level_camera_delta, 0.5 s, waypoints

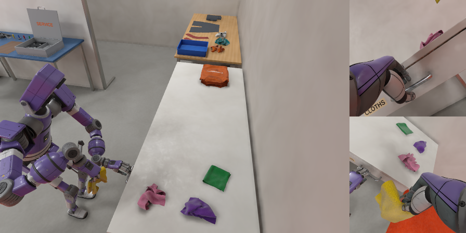R -424 979 622, -25 97 6, 94 26 -23, 0, tips 14 36 125, 21 49 125, 8 52 126, -13 47 122. L -308 1222 803, 70 71 -13, -69 71 13, 30, tips 15 -24 124, 21 -69 125, 4 -69 126, -12 -70 122. Base. Camera 1956, 1 66 75, 100 -2 0

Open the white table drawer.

R500500500t506539480i498479489m497487493r500501500 L518519497500501500501t501500501i500500500m500500500r500500500 B500500500
